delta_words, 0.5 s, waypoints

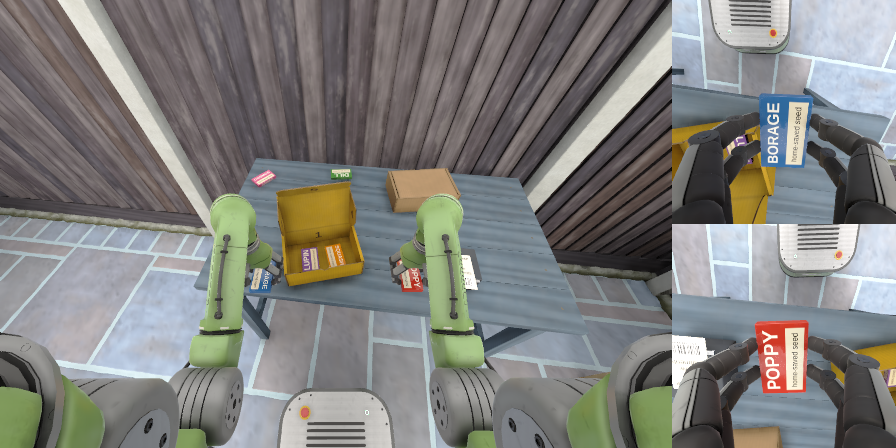R 201 635 319, 0 100 0, -100 0 0, 50, tips 18 -34 146, 18 32 146, -18 32 146, -18 -34 146. L -200 636 319, 0 100 0, -100 0 -1, 51, tips 18 34 147, 18 -33 146, -18 -33 146, -18 33 147. Base. Head 0 52. Camera 1556, 0 79 61, 100 0 0

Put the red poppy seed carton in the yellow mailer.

R right 0 close 14t500509498i500487497m500487497r500514497 L right 106 down 17 away 84 tipaway 3 ccw 9 close 14t500491498i500513498m500514497r500486497 B500500500
